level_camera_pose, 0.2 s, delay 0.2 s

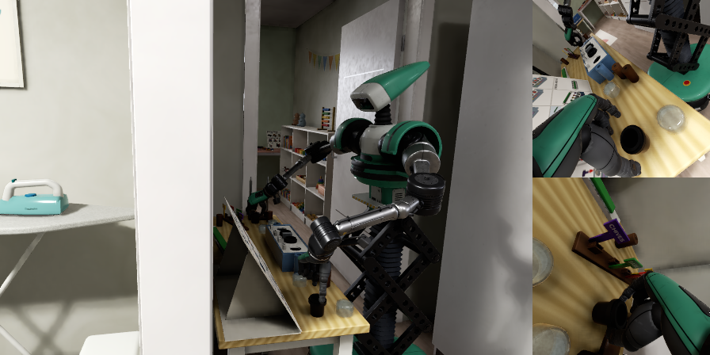R -41 502 1756, -4 87 49, -100 0 -8, 28, tips 15 16 124, 15 74 125, 6 44 69, -10 40 61, -21 40 55. L 155 475 937, 0 100 0, 8 0 -100, 53, tips 15 0 125, 15 -93 126, 6 -43 74, -10 -40 66, -21 -39 60. Base. Camera 549, 0 18 98, 100 -3 0
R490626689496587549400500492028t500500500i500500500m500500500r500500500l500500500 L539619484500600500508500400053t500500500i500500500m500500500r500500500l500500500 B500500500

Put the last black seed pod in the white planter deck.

R490620687494587549401500487013t501519497i502483496m500500495r500501495l500500497
